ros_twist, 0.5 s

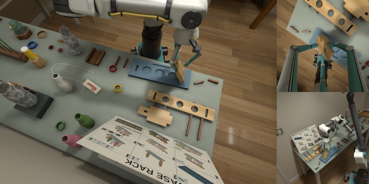R 516 44 132, 5 10 -99, -34 -94 -11, 41, tips 0 -26 200, 24 13 200, -24 13 200. Base. Camera 877 -156 656, -41 1 -91, 7 100 -2

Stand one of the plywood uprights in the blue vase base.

twist: {linear: {x: 0.019, y: 0.048, z: 0.012}, angular: {x: -0.51, y: 0.18, z: 0.00}}
gripper: {position: 0.026}
thumb: {thumb_x: 0.000, thumb_y: 0.000, thumb_z: 0.000}
index: {index_x: -0.002, index_y: 0.000, index_z: 0.000}
middle: {middle_x: 0.002, middle_y: 0.000, middle_z: 0.000}
cmd_vel: {linear: {x: 0.000, y: 0.000}, angular: {z: 0.000}}
